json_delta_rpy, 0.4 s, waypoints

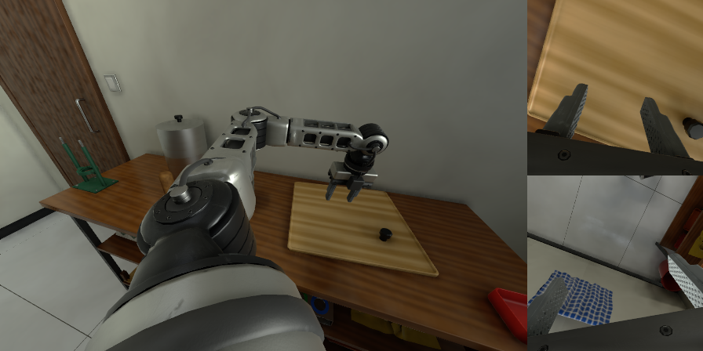R 303 -353 514, 0 0 -100, 0 100 0, 110. L 436 434 139, 0 21 -98, 93 -36 -7, 59. Base. Head 72 31. Camera 68 86 484, 27 82 -51, 95 -31 0

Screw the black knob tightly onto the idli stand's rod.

{"right": {"position": {"x": 0.0, "y": 0.0, "z": 0.1}}, "left": {"position": {"x": 126.8, "y": -99.4, "z": -36.2}, "rotation": {"roll": -12.1, "pitch": 0.4, "yaw": -7.8}, "grip": 0.55}, "head": {"pan": -0.2, "tilt": 0.0}}
